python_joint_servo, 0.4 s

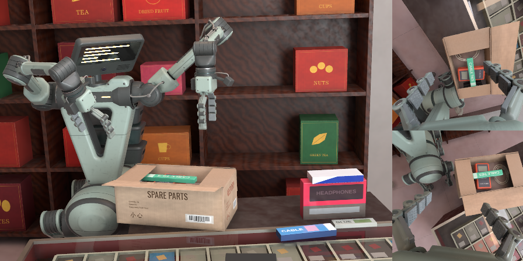R joints 115 -5 -111 45 -27 101 -98, 530 122 856, -45 21 -87, 51 86 -5, 116. L joints 4 131 -5 103 130 -82 87, 418 455 851, 0 0 -100, 98 -17 0, 116. Torso joints 141. Camera 2128 595 1240, -97 -10 -23, -9 99 -4
right.servo_j([2.011, -0.092, -1.934, 0.784, -0.478, 1.770, -1.717])
right.gripper.move(0.116)
left.servo_j([0.078, 2.288, -0.083, 1.801, 2.271, -1.437, 1.518])
left.gripper.move(0.116)
torso.move(0.141)

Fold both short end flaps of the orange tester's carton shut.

finish()
